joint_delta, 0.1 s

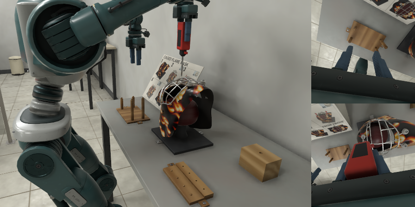R joints 115 3 -94 66 114 -97 58, 479 34 411, 1 0 -100, 11 -99 0, 42. L joints 115 75 -109 128 -82 90 -111, 345 300 271, 1 0 -100, 30 -95 0, 46. Torso joints 403. Base. Camera 66 -847 489, 30 89 -35, 95 -32 2

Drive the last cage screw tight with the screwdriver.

R497501499504498503502490 B500500500
